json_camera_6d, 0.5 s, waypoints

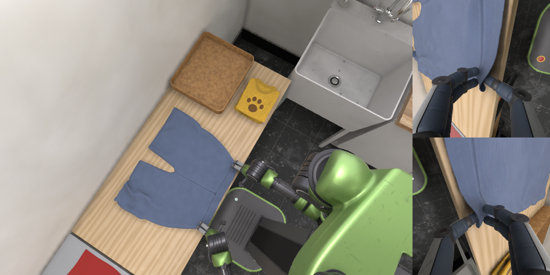R 155 150 1347, -47 -15 87, -66 -60 -46, 3, tips 0 -9 144, 12 11 145, -12 11 145. L -15 432 1278, -49 -12 86, 67 58 46, 6, tips 0 11 142, 12 -12 145, -12 -12 145. Base. Camera 1373, 0 -24 -97
{"right": {"position": [0.155, 0.150, 1.347], "rotation": [-0.586, 0.789, -0.187, -0.657, -0.597, -0.460], "gripper": 0.003, "thumb": [0.000, -0.009, 0.144], "index": [0.012, 0.011, 0.145], "middle": [-0.012, 0.011, 0.145]}, "left": {"position": [-0.015, 0.432, 1.278], "rotation": [0.554, -0.809, 0.199, 0.674, 0.575, 0.463], "gripper": 0.006, "thumb": [0.000, 0.011, 0.142], "index": [0.012, -0.012, 0.145], "middle": [-0.012, -0.012, 0.145]}, "base": [0.000, 0.000, 0.000]}

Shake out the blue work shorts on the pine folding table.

{"right": {"position": [0.155, 0.151, 1.348], "rotation": [-0.586, 0.788, -0.187, -0.657, -0.597, -0.460], "gripper": 0.033, "thumb": [0.000, -0.026, 0.146], "index": [0.012, 0.025, 0.147], "middle": [-0.012, 0.024, 0.146]}, "left": {"position": [-0.015, 0.433, 1.277], "rotation": [0.551, -0.810, 0.202, 0.674, 0.574, 0.465], "gripper": 0.032, "thumb": [0.000, 0.026, 0.145], "index": [0.012, -0.025, 0.147], "middle": [-0.012, -0.024, 0.147]}, "base": [0.000, -0.001, 0.000]}
